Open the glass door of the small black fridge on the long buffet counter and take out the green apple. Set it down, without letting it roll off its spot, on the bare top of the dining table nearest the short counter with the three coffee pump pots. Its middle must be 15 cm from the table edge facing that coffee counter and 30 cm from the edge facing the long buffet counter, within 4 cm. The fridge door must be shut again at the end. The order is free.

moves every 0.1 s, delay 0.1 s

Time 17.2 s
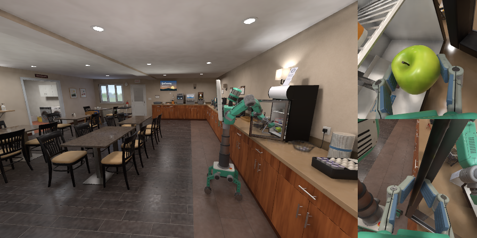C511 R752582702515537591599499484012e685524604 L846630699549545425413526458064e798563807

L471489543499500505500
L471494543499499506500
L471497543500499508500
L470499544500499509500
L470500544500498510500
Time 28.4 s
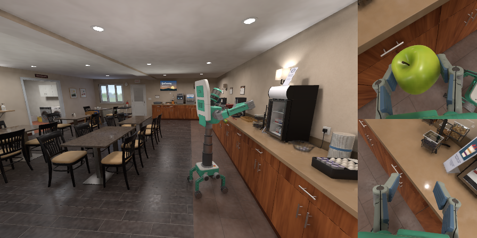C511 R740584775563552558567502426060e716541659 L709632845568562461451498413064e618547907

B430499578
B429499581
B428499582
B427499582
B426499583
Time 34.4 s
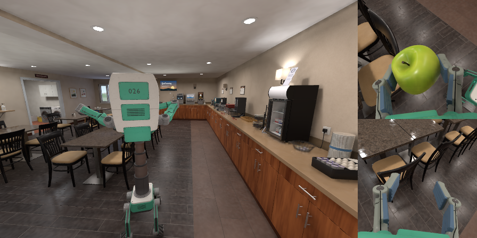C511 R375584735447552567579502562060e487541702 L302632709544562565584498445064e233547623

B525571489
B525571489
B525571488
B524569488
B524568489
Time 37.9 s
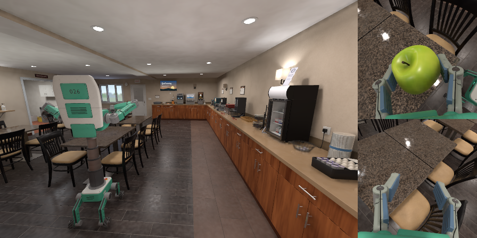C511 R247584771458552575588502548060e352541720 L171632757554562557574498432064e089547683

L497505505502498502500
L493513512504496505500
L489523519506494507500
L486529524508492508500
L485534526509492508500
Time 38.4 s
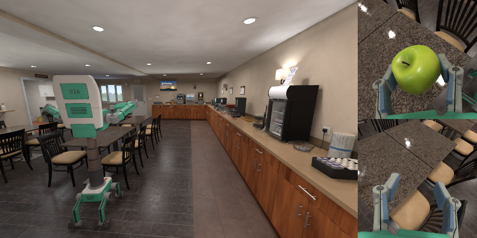C511 R247584771458552575588502548060e352541720 L168638762547562563577506437064e089553687

L484537526509492506500
L485538524508493504500
L487537522508495502500
Re499501501 L489535520508497500500e506538512
L491534517507498499500e507537509
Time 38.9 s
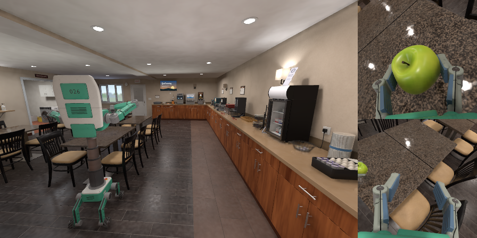C511 R247584771458552575588502548060e352541720 L160660777532556577583522449064e090575696

L493532513505498499500
L494531510504498499500
L496529508504499499500
L496526506503499499500
L498523504502499500500
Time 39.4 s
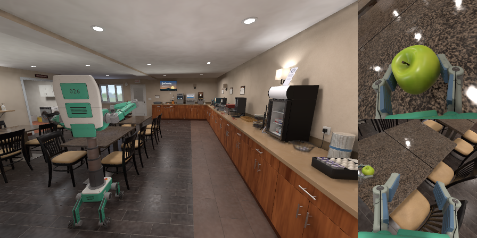C511 R247584771458552574588502548060e352541720 L156677784530548582585525454064e094592700

L499521503502499500500
L500518502
L500515500
L500512500
L500510499
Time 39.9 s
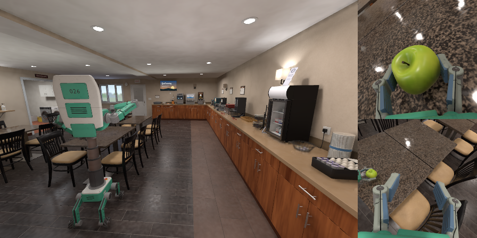C511 R247584771458552574588502548060e352541720 L154690787530545584586526456064e098602702

L500507499
L501504499
hold
hold
L501500499
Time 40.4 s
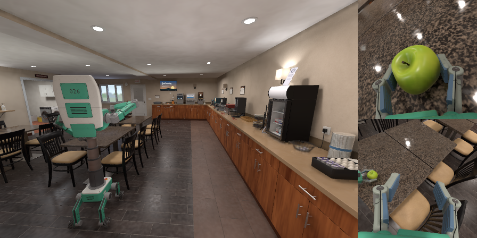C511 R247584771458552575588502548060e352541720 L154694787529545584586526456064e100605702

hold
L501501499500500500531
hold
hold
hold
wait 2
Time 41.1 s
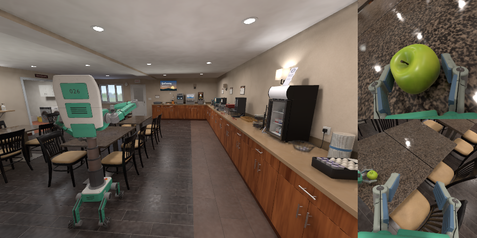C511 R247584771458552575588502548060e352541720 L154695787529545584586526456078e100605702

L501496497
L499493493
L497489488
L494483481498500500500
L492476476496499499500
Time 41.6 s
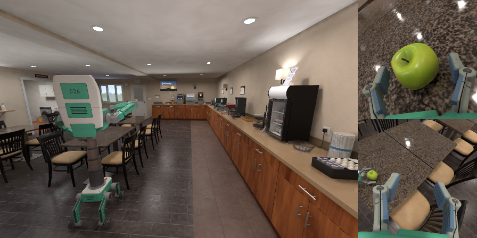C511 R247584771458552575588502548060e352541720 L153693784529545584586526456096e098603700

L491469471493497498500
L491463469490496498500
L491459470487495498500
L492460473485495497500
L495466478486496497500
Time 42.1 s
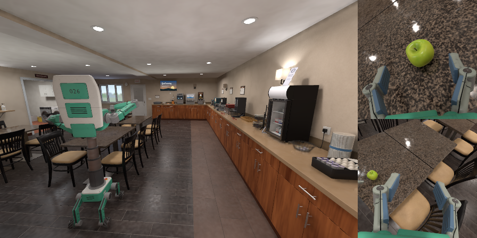C511 R247584771458552575588502548060e352541720 L148676770526557578589517458096e086586689

L497473483489496498500
L498480489492497498500
L499486493494498499500
L499492496
L500496498499500500500
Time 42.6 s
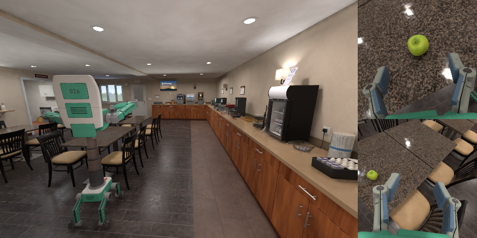C511 R247584771458552575588502548060e352541720 L145664762524569568592506462096e083572682

hold
hold
hold
hold
hold
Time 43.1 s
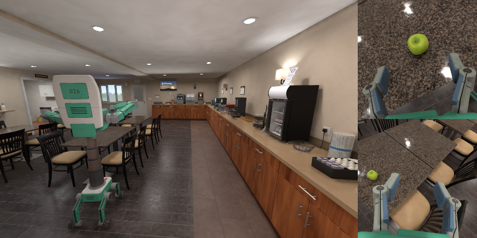C511 R247584771458552575588502548060e352541720 L145663761524570567592505462096e083571682

hold
hold
hold
hold
hold
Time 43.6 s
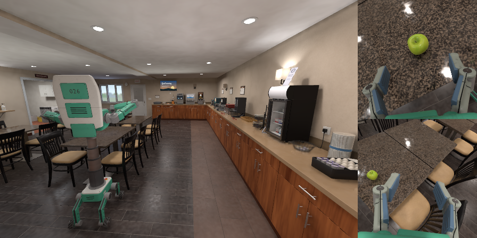C511 R247584771458552575588502548060e352541720 L145663761524570567592505462096e083571682

done
